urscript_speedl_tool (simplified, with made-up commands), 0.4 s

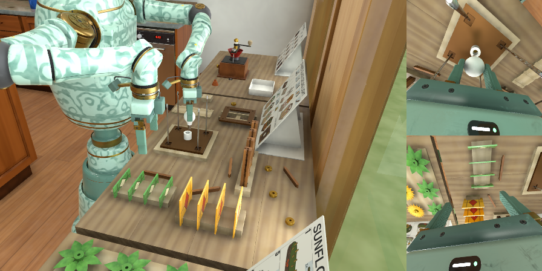R -133 426 701, 0 100 1, 10 -1 100, 110. L -38 540 1058, 1 100 -1, -9 1 100, 43. Base. Camera 1468, 1 51 86, 100 -3 0

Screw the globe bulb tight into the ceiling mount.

right: speedl(in_tool([0.000, 0.000, 0.000, 0.00, 0.00, 0.00]), a=5)
right: rq_move(0)
left: speedl(in_tool([0.003, 0.000, 0.004, 0.00, 0.00, 0.00]), a=5)
left: rq_move(161)
set_base([0.000, 0.000, 0.000])
